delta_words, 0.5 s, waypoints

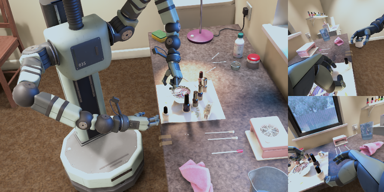R -41 853 900, 44 43 79, 87 1 -49, 47, tips 12 9 105, 20 69 106, 5 69 105, -8 34 56. L 39 849 1067, -46 84 -30, -55 0 83, 14, tips 14 -21 91, 14 -58 92, 5 -36 62, -8 -33 55. Camera 955, -5 64 77, 100 8 0

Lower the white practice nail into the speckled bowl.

R right 0 close 1t500500500i500500500m500500500r500500500 L left 13 up 31 near 8 tipaway 0 open 3t500503499i500498500m500500500r500500499
